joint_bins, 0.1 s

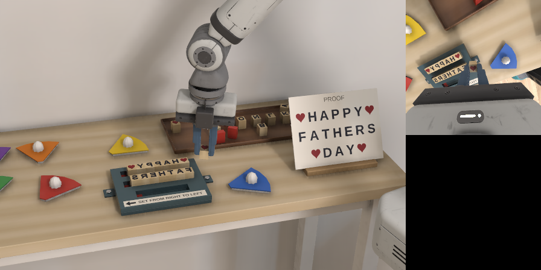R joints -42 37 104 -8 36 83, 477 355 77, 10 -3 -99, -55 -83 -3, 17. Torso joints 497. Base. Camera -492 886 743, 76 -41 -50, -47 -88 1

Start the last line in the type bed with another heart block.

121 131 124 125 129 118 0 128 128 128 128
